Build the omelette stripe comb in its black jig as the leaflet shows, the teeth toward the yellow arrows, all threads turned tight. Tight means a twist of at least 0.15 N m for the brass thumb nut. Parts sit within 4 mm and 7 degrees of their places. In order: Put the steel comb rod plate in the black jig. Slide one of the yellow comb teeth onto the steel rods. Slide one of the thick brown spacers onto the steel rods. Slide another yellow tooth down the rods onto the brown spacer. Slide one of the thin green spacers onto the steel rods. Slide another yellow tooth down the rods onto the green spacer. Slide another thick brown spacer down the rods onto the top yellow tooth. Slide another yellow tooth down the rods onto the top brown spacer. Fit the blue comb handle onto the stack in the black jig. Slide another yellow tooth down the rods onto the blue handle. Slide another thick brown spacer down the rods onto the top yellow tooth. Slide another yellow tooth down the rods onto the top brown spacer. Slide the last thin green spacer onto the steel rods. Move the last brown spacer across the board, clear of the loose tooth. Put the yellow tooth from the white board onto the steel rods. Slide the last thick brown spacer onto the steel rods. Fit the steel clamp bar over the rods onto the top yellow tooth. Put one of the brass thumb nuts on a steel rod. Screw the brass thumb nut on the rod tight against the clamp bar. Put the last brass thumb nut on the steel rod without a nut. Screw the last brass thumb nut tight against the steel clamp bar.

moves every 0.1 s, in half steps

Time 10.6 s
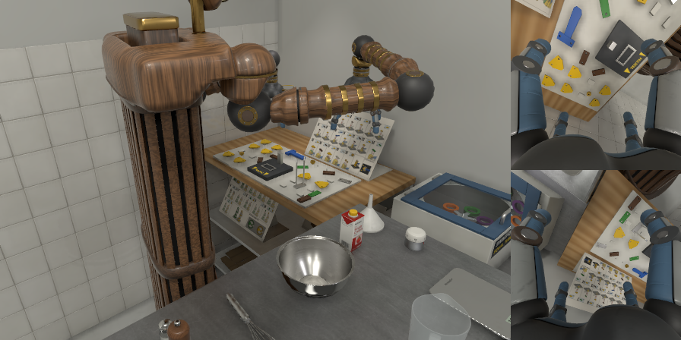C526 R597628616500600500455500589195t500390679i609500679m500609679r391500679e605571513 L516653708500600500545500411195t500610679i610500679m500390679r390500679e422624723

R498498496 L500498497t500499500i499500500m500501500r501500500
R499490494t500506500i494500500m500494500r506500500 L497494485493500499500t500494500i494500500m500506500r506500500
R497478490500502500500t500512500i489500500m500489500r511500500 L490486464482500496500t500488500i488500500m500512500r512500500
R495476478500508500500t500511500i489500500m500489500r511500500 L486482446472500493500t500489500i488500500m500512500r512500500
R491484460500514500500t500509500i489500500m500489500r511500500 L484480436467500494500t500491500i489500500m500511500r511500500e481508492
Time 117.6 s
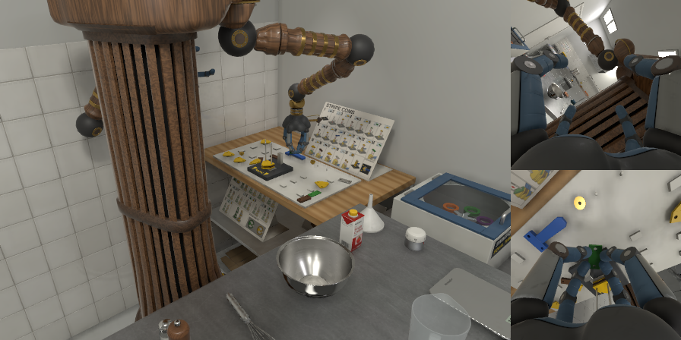C526 R544684686500600501432501426022t500476678i518506678m504518677r475495678e592559612 L436583668566470431503410543138t500579679i578500679m500421679r422500679e319636646

R435420482499550502500i489494494m496490494e502482497
R435420482499550502500
R435426482497552500500i489494494
R429442480497556500500
R422460479499558502500
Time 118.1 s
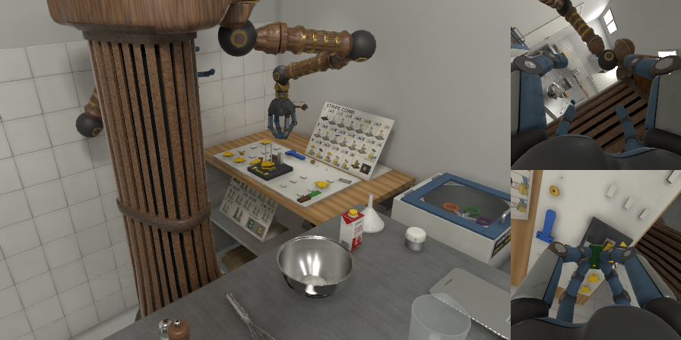C526 R526664681501600500405501468022t500476678i518506678m504518677r475494678e592556611 L436583668566470431503410543138t500579679i578500679m500421679r422500679e320636646

R426474480500554500500
R438484482500548500500
R459500488499532502500
R476512491499516502500
R488514496499508502500e495510509
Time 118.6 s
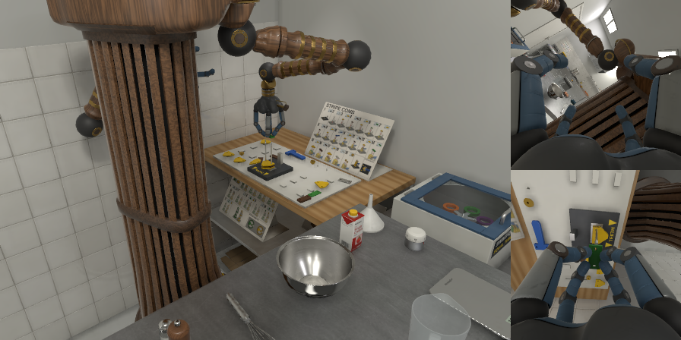C526 R512662678500600500400500504022t500476678i518506678m504518677r475494678e590565614 L436583668566470431503410543138t500579679i578500679m500421679r422500679e320636646

R497508498t500506498i491494496m496492496r509506496
R498502499t500504498i493494497m496494497r507506497
hold
hold
hold
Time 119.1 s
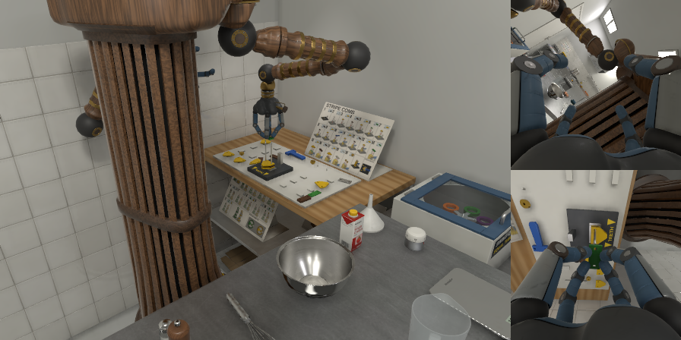C526 R511663678500600500400500506022t500476678i518506678m504518677r475494678e590566615 L436583668566470431503410543138t500579679i578500679m500421679r422500679e320636646

R498502499500498497500
R499506502499498492500
R499508502499498492500
R497510500
R498510499500500497500
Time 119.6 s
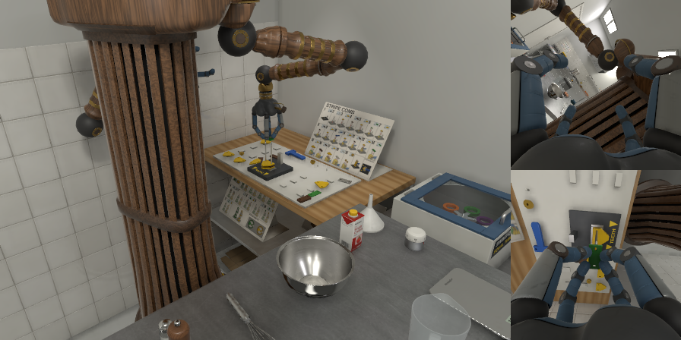C526 R511665679504600499400504504022t500476678i518506678m504518677r475494678e588566619 L436583668566470431503410543138t500579679i578500679m500421679r422500679e320636646

R500508497
R500508497
R498510496
R498510496
R498508499
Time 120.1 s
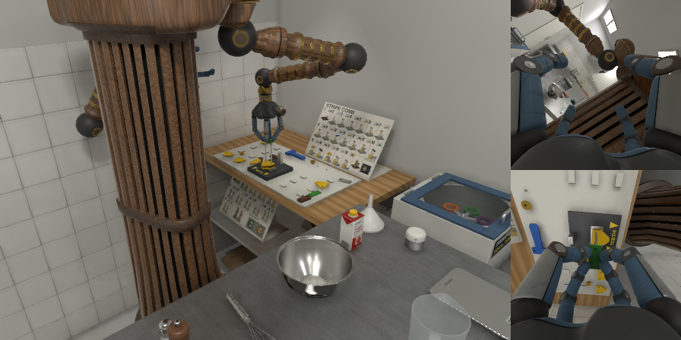C526 R512668678505600499400505504022t500476678i518506678m504518677r475494678e588568620 L436583668566470431503410543138t500579679i578500679m500421679r422500679e320636646

R498506499
hold
R498500499
hold
hold
R500518497
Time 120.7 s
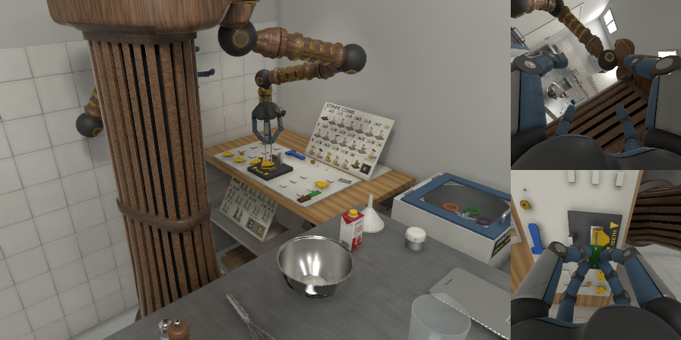C526 R512669678505600499400505504022t500476678i518506678m504518677r475494678e588568620 L436583668566470431503410543138t500579679i578500679m500421679r422500679e320636646

R500540497
R498558499
R498568499502500501500
R498572499
R498568499t500506497i491494495m496492496r509506496
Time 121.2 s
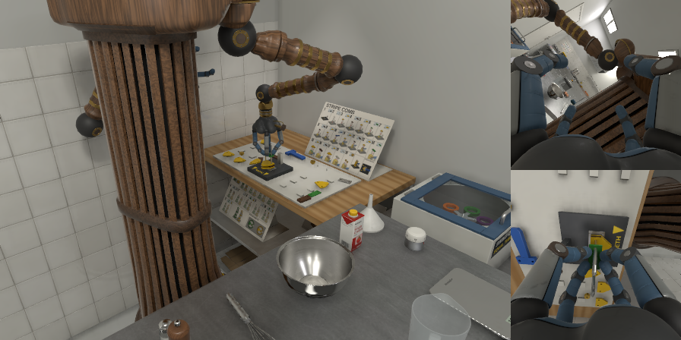C526 R511687678504600499400504504022t500476678i518506678m504518677r476494678e585578619 L436583668566470431503410543138t500579679i578500679m500421679r422500679e320636646

R498552499500502500500t500507497i490494494m496490495r510506495
R498534496i490496494r511504495
R498518499t500503498i495496497m496496497r506504497
R498510499t500496499i507496499m496507500r497504499
Rt500491501i514496501m496515502r491504501
